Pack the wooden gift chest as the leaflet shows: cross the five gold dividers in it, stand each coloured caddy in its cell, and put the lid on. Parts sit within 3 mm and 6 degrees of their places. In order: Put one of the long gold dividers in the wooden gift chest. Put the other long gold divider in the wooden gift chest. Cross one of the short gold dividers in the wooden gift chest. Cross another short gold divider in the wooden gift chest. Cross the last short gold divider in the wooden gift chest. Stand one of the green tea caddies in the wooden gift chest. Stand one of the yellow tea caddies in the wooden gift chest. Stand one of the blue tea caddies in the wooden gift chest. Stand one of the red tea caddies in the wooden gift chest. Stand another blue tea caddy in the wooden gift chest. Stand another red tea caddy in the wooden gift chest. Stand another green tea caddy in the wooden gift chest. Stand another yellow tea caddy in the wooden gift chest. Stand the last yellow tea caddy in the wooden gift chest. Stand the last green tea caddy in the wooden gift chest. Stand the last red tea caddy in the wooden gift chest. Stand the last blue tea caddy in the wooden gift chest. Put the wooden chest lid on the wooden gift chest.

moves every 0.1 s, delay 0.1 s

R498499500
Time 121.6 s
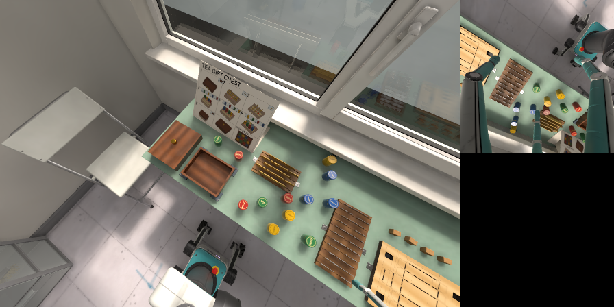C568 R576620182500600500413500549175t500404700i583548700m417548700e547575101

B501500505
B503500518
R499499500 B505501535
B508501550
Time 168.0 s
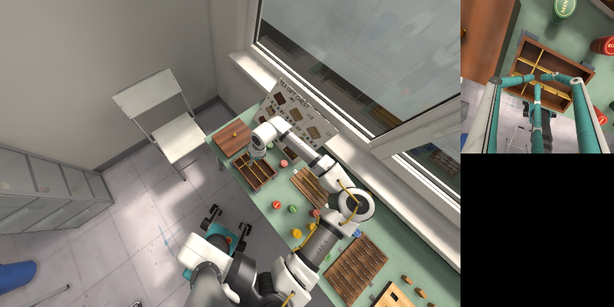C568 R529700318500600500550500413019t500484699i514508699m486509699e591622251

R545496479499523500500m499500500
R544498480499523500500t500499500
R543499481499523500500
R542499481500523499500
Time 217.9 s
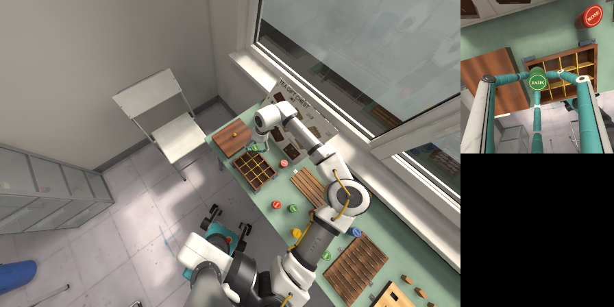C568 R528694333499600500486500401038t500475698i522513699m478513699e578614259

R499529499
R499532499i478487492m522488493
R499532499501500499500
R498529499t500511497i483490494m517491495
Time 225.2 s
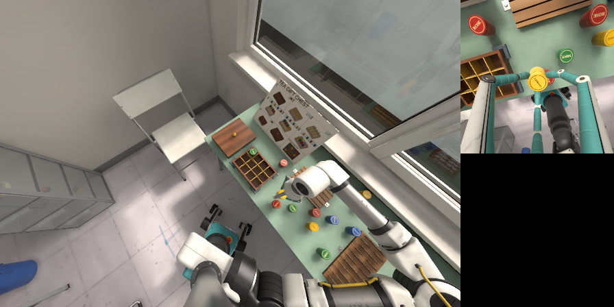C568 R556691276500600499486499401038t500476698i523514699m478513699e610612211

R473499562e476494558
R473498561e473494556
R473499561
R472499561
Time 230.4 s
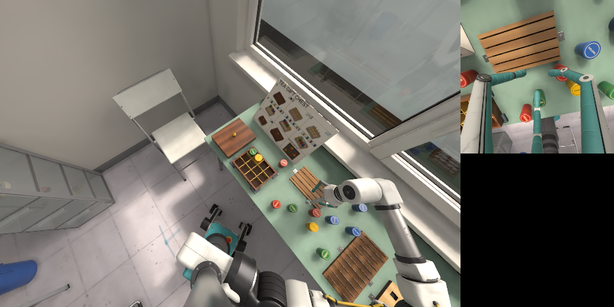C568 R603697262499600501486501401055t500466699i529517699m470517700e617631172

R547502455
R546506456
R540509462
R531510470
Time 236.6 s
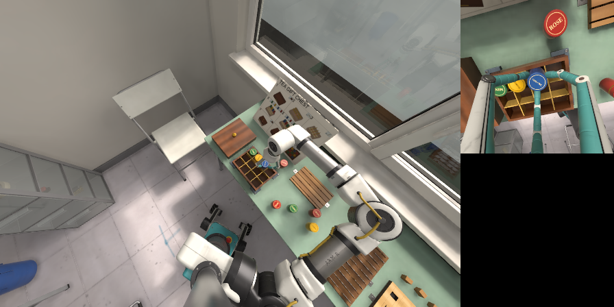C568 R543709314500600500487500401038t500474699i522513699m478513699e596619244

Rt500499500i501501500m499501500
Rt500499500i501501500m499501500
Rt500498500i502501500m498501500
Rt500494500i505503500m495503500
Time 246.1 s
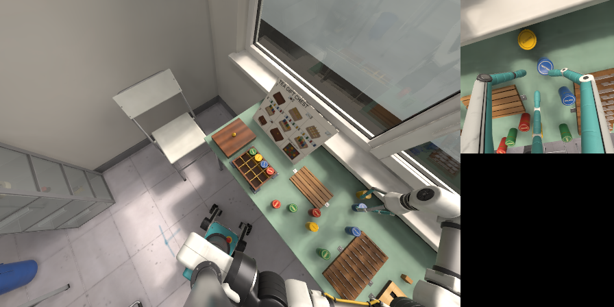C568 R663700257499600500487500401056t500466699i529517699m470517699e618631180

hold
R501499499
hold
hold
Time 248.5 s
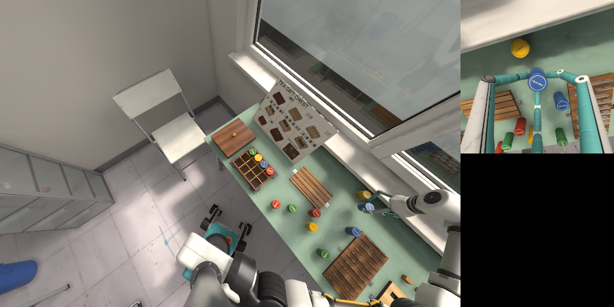C568 R664695257500600501487501401038t500476698i522513699m478514699e617629179

R446480525
R440490528
R438496528e501495510
R437498528e499494512
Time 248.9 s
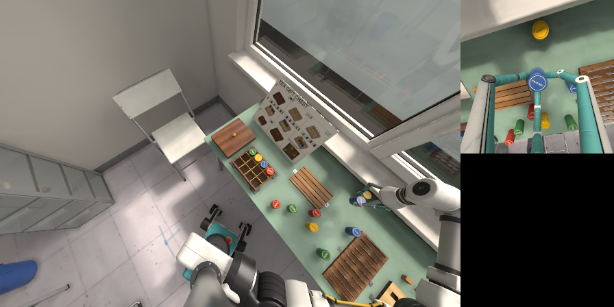C568 R645691266500600500487500401038t500476698i522513699m477514699e617627180

R437499528e499493516
R437498529e499492519
R437499529
R437499529
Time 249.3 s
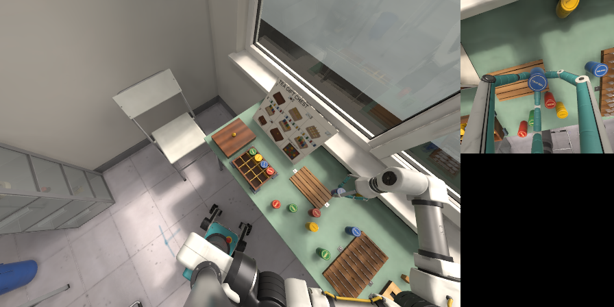C568 R625691276501600500487500401038t500476698i522513699m477514699e616624186

R437499529
R438499529
R438498528e495489534
R437498528e493487537
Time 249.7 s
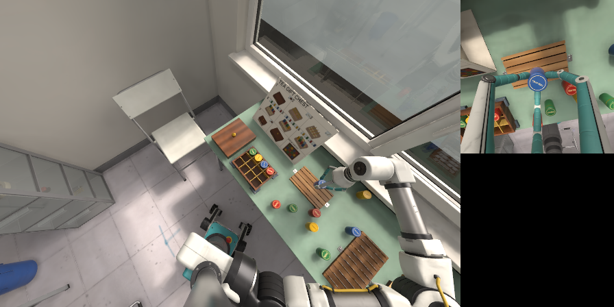C568 R604691285500600500487500401038t500476698i522513699m477514699e615621197

R437498528e490487538
R437499528
R438499529
R438499529500500500500
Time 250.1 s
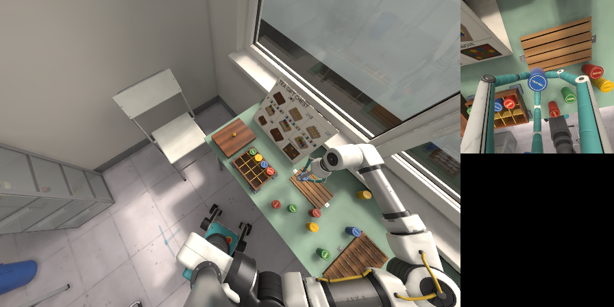C568 R583691295500600500487500401038t500476698i522513699m477514699e611616211

R437499529e481492547
R437499529e478491546
R438498528e476491544
R438498528e473492545
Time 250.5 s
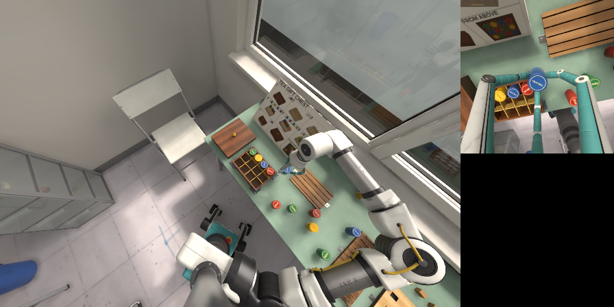C568 R563691305501600500487500401038t500476698i522513699m477514699e604612227

R438499528
R438500529
R437499529
R437499528
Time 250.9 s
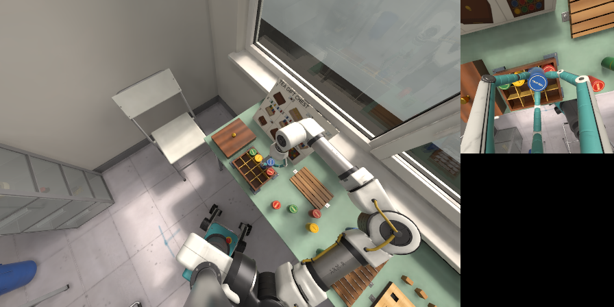C568 R542691314501600499487500401038t500476698i522513699m477514699e593609242

R439502527
R443505526t500516496i476488491m525486491e461502538
R453507521
R464507516
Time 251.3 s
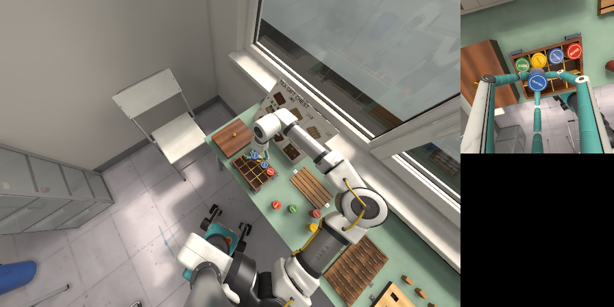C568 R524693323501600499487499401038t500476698i522513699m477514699e580610256

R478505509
hold
hold
hold
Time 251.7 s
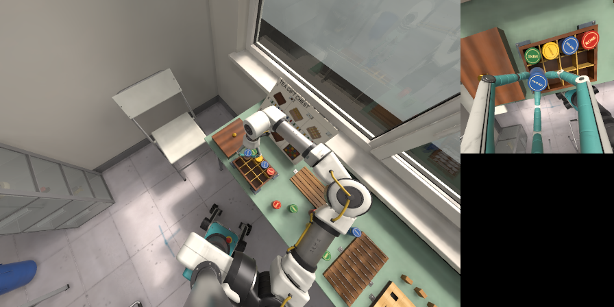C568 R519694326500600500487500401038t500476698i522513699m478514699e576610259

hold
R499508499
R500518499
R500528499
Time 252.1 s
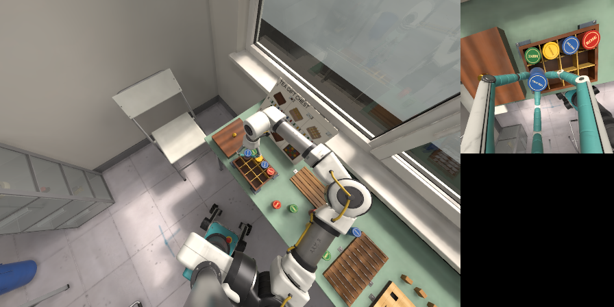C568 R519697326500600500487500401038t500476698i522513699m478514699e577612259

R500532500
R499531500
R498527500t500512497i482491494m518490494
R498518500t500504499i494497498m506496498
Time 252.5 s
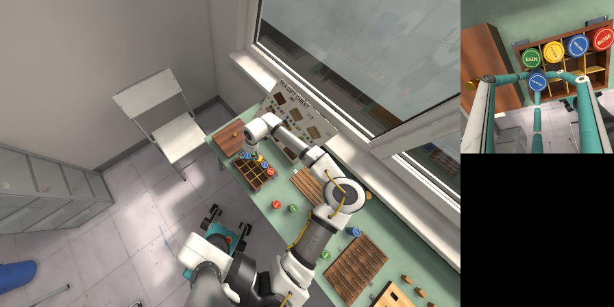C568 R519707326500600500487500401038t500476698i522513699m477514699e577617261

R499509499t500499500i501500500m499500500
R499502499t500499500i501500500m499500500
Rt500498500i501501500m499501500
Rt500498500i502501500m499501500
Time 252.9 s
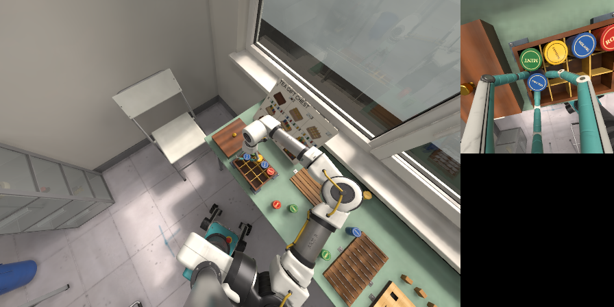C568 R519710326500600500487500401042t500473699i524514699m475515699e578618262

Rt500494500i505503500m495503500
Ri505503500
hold
Rt500498501
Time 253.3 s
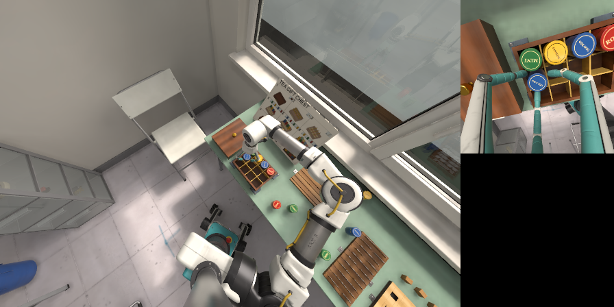C568 R519710326500600500487500401054t500467699i529517699m471518699e577618262

R499497500i501500500
R499488500
R500477498
R504466489
R510463477
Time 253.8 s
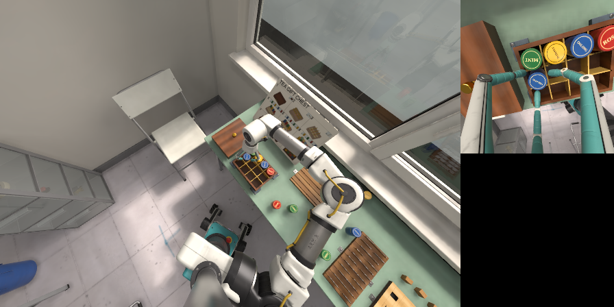C568 R519705326500600500487500401056t500466700i530517699m470518699e578615260

R519472463e527480468
R526485452
R530495445
R530498442
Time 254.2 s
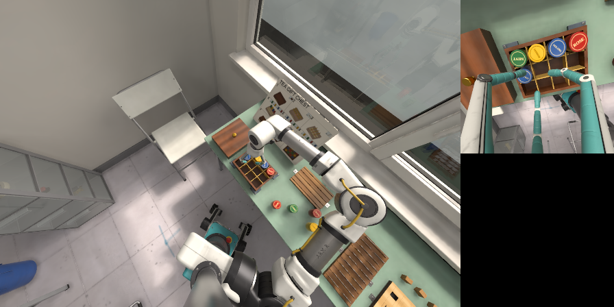C568 R526697313500600501487501401056t500466700i530517699m470518699e589609248

R530499442
R530499442
R530499442
R530499442e532504444
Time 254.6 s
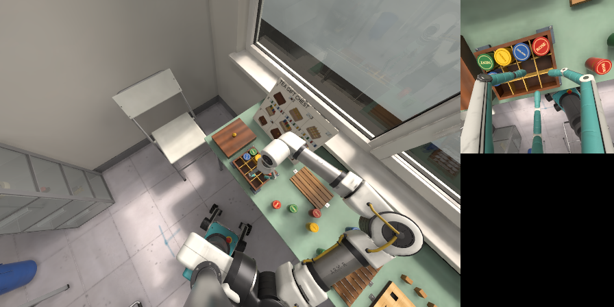C568 R536697294500600501487501401056t500466700i530517699m470518699e601610231

R530499442e529507442
R530501442e527510439
R529505445e525516440
R527508449e523519440
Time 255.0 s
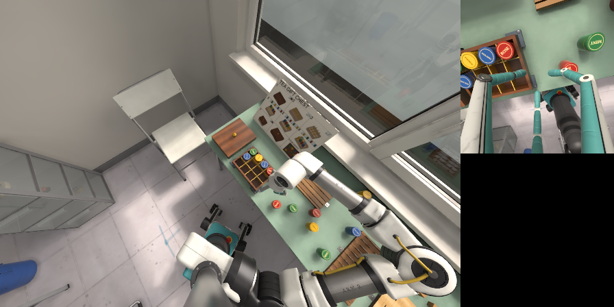C568 R547697274500600501487501401056t500466700i530517699m470518699e611612210

R521509457e517519450
R515509468e512516462
R508506482
R503502492
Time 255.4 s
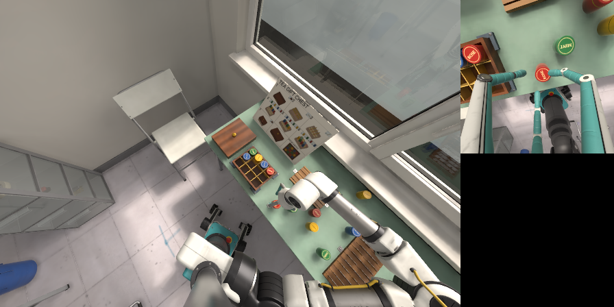C568 R554701261500600501487501401056t500466700i530517699m470518699e615617197

hold
hold
hold
R499509499
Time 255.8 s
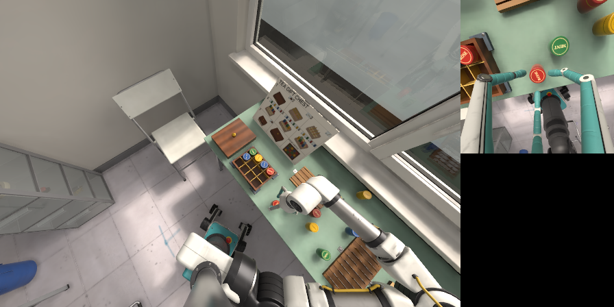C568 R555701260500600500487500401056t500466700i530517699m470518699e615617196

R499519499t500503500i498499500m502499500
R500526499t500504499i496498499m503498499
R499525499t500510497i487493497m512492497
R499517499t500501500i499499500m500499500
